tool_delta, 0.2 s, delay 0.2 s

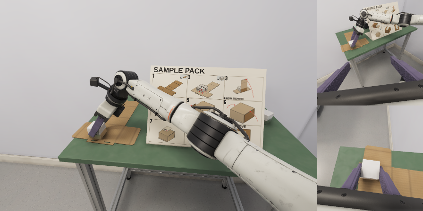R -248 378 485, -57 82 10, 17 0 98, 50. L -326 193 89, 49 52 70, 84 -7 -54, 128. Base. Head -20 29. Camera 415, 0 49 87, 100 0 0

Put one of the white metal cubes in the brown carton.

R498499502500500500512 L500500500
